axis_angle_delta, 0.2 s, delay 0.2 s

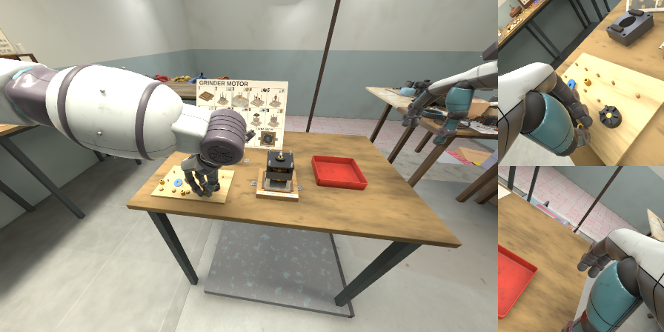R 727 -449 219, -1 0 -100, 100 -5 -1, 90, tips 22 3 153, 34 113 155, 9 113 154. L 614 169 45, -1 0 -100, -44 -90 0, 0, tips 22 -46 153, 33 -67 155, 9 -67 154. Base. Head 4 38. Camera 265 7 420, 79 6 -61, 7 -100 0

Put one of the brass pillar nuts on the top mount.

right position: 0.0 0.0 0.0; gripper: 9.0; thumb: 0.0 0.0 0.0; index: 0.0 0.0 0.0; middle: 0.0 0.0 0.0
left position: 1.4 -5.4 6.1; rotation: -0.22 -0.10 0.97 0.7; gripper: 0.0; thumb: 0.1 -0.7 -0.2; index: -0.1 0.4 -0.1; middle: 0.0 0.3 -0.1
base: 0.0 0.0 0.0
